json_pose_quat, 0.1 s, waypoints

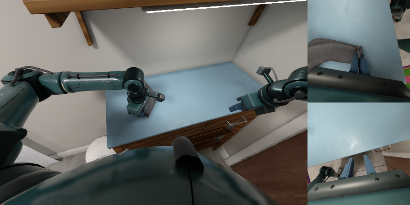R 451 -247 245, 35 16 -92, 42 -91 0, 30. L 393 132 173, 9 -2 -100, -98 17 -9, 5. Base. Head 12 50. Camera 103 16 614, 63 14 -76, 21 -98 0
{"right": {"position": [0.451, -0.247, 0.245], "rotation": [0.041, -0.958, -0.211, -0.191], "gripper": 0.030}, "left": {"position": [0.393, 0.132, 0.173], "rotation": [0.028, -0.643, 0.765, -0.037], "gripper": 0.005}, "base": [0.000, 0.000, 0.000], "head": [0.211, 0.869]}

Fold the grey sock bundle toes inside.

{"right": {"position": [0.451, -0.247, 0.244], "rotation": [0.041, -0.958, -0.211, -0.190]}, "left": {"position": [0.399, 0.132, 0.177], "rotation": [0.027, -0.642, 0.766, -0.036], "gripper": 0.000}, "base": [0.001, 0.001, -0.001], "head": [0.209, 0.868]}
